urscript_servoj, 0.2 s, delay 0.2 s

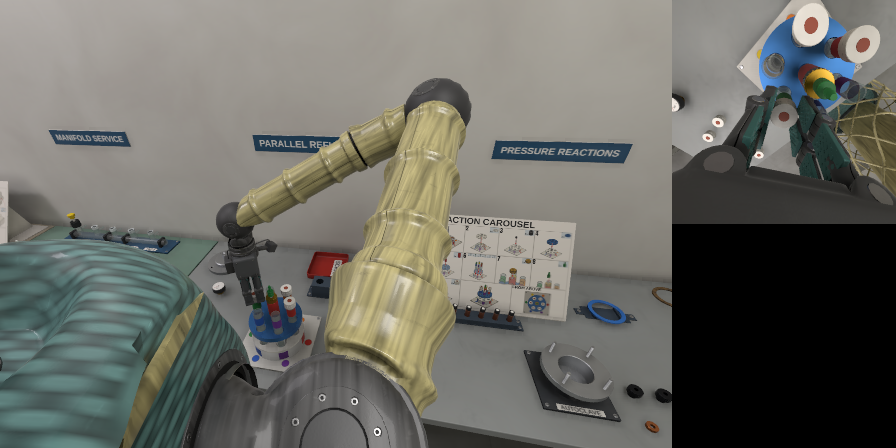R joints 111 23 58 121 -85 -61 -18, 559 26 187, 0 0 -100, -94 -34 0, 27. Torso joints 746. Base. Camera -48 -234 789, 84 4 -54, 3 -100 -4
servoj([1.9323, 0.3980, 1.0185, 2.1192, -1.4763, -1.0612, -0.3131])
rq_move(192)
set_torso([0.746])
set_base([0.000, 0.000, 0.0000])

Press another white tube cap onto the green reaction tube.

servoj([1.9304, 0.3957, 1.0155, 2.1153, -1.4750, -1.0612, -0.3156])
rq_move(223)
set_base([0.000, 0.000, -0.0002])
